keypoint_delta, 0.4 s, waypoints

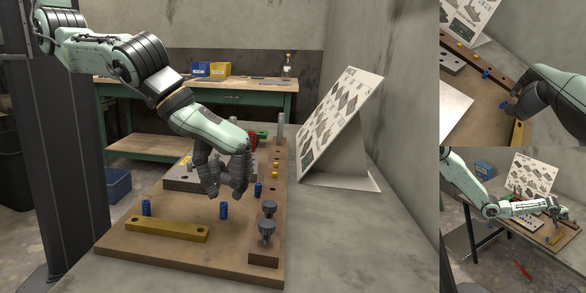R 13 245 466, 6 100 -1, 97 -6 -23, 11, tips 19 35 148, 21 78 150, 8 53 89, -13 48 79. Base. Camera 321, 0 33 94, 100 -2 0

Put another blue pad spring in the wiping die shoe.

R500516501504499498495500500t500503500i500498500m500500500r500500500 B500500500
